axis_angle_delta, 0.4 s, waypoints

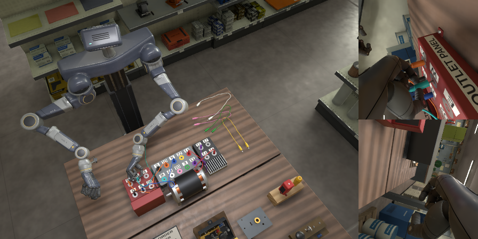R 548 -422 201, 48 -69 -53, 82 57 0, 15, tips 17 26 106, 17 68 108, 6 44 74, -10 41 66, -21 40 59. L 538 -155 83, 87 1 -50, 1 100 3, 1, tips 18 -36 106, 19 -58 108, 7 -45 63, -10 -43 56, -22 -42 51. Base. Camera 1181 -140 1587, -50 22 -84, 48 88 -5

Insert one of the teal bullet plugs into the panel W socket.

right position: 0.1 0.0 0.0; rotation: -0.15 -0.13 0.98 0.3; gripper: 1.6; thumb: 0.0 0.1 0.0; index: 0.0 0.0 0.0; middle: 0.0 0.0 0.1; ring: 0.0 0.0 0.0; little: 0.0 0.0 0.0
left position: 0.0 0.2 -0.9; rotation: -0.87 0.43 -0.23 0.6; gripper: 0.0; thumb: 0.2 -1.7 -0.9; index: 0.4 1.7 -1.1; middle: 0.0 0.0 0.0; ring: 0.0 0.0 0.0; little: 0.1 0.1 0.0
base: 0.0 0.0 0.0
